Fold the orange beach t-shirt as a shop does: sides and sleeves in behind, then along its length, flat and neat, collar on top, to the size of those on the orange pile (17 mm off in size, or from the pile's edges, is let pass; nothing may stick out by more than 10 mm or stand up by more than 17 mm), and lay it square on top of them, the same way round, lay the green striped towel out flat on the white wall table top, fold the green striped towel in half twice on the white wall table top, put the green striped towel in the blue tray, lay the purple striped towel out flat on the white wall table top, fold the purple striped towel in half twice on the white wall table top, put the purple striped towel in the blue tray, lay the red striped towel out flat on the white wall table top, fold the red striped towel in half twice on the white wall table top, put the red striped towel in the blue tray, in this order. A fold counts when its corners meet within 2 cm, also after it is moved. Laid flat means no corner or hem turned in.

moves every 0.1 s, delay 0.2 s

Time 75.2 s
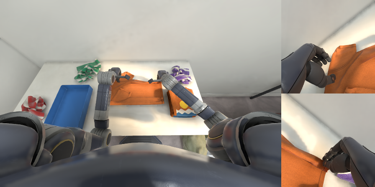C562 R537651364500598518499482598000t515541625i522553626m504550626r487547622l472549609e594613272 L461641362500599515501515401036t514479624i521428626m504428625r487427621l473425609e451629257 E500562

R500505510494500500500 L501508528496500500500
R500506509494500500500 L501509527496500500500
R500506508495500500500 L501510526496500500500
R500507507495501500500 L501511523497500500500
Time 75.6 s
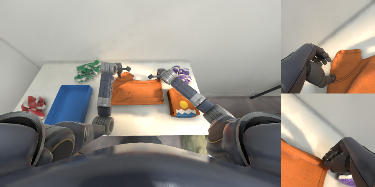C562 R537654369500600509499491600000t515541625i522553626m504550626r487547622l472549609e593610280 L462645375500600507501507400036t514479624i521428626m504428625r487427621l473425609e453625272 E500562

R500508506496500500500 L501512520497499500500
R500507504497500500500 L501511516498499500500
R500506502497500500500 L501509511499500499500
R499503501 L500505505
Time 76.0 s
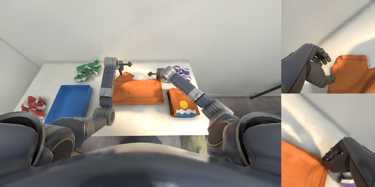C562 R537657372500600502499498600000t515541625i522553626m504550626r487547622l472549609e591608285 L462650385500600501501501400036t514479624i521428626m504428625r487427621l473425609e454621282 E500562

L500501501500500500500
R500500499
hold
hold
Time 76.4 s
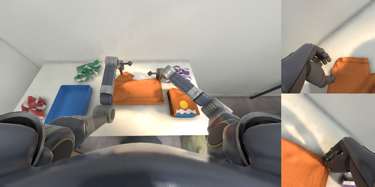C562 R537659372500600500499500600000t515541625i522553626m504550626r487547622l472549609e591607286 L462652387500600500501500400036t514479624i521428626m504428625r487427621l473425609e454619285 E500562

hold
hold
R500499499
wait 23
L501501499
L503502499
L506503499
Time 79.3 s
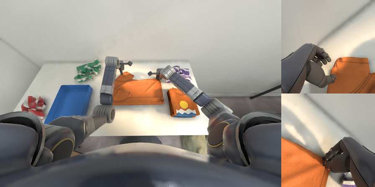C562 R537659372500600500499500600000t515541625i522553626m504550626r487547622l472549609e591607286 L463652387500600500501500400036t514479624i521428626m504428625r487427621l473425609e454619285 E500562

L507504499
L507506498
L506508498
L504508498
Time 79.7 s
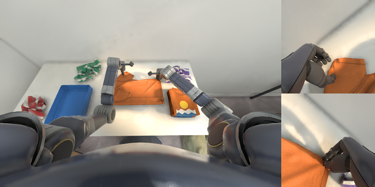C562 R537659372500600500499500600000t515541625i522553626m504550626r487547622l472549609e591607286 L465654387500600500501500400036t514479624i521428626m504428625r487427621l473425609e455619285 E500562

L501508499
L500508499
L500507499
L500506499
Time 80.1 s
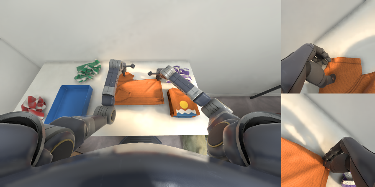C562 R537659372500600500499500600000t515541625i522553626m504550626r487547622l472549609e591607286 L467658387500600500501500400036t514479624i521428626m504428625r487427621l473425609e455620284 E500562

L500504499
L499502499
hold
Li501499500
